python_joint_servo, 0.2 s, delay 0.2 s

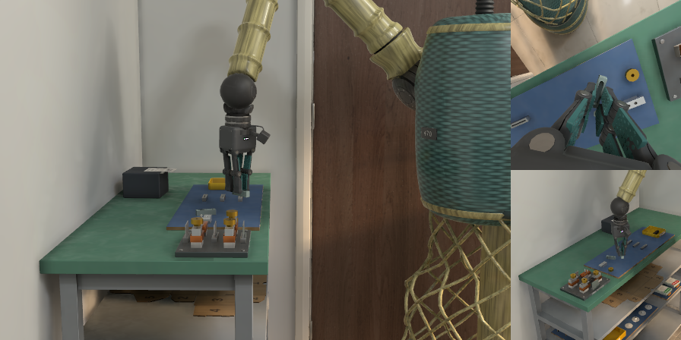R joints 142 16 17 120 -47 -34 112, 634 -178 91, 1 -3 -100, 91 41 0, 12. Torso joints 635. Camera 1219 1398 394, -37 -92 -16, -93 37 0
arm.servo_j([2.477, 0.273, 0.302, 2.093, -0.821, -0.599, 1.954])
arm.gripper.move(0.012)
torso.move(0.635)

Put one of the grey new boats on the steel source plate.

arm.servo_j([2.460, 0.041, 0.335, 1.903, -0.626, -0.728, 2.220])
arm.gripper.move(0.008)
